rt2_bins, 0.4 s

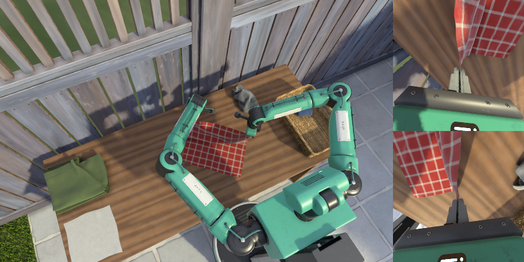R 524 -102 959, 2 3 -100, 77 -64 -1, 2. L 733 145 957, 11 13 -99, -77 64 0, 2. Base. Camera 75 438 2326, 39 -19 -90, -43 -90 1

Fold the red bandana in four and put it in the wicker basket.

0 130 127 128 130 128 128 254 131 126 129 129 129 128 254 128 128 128
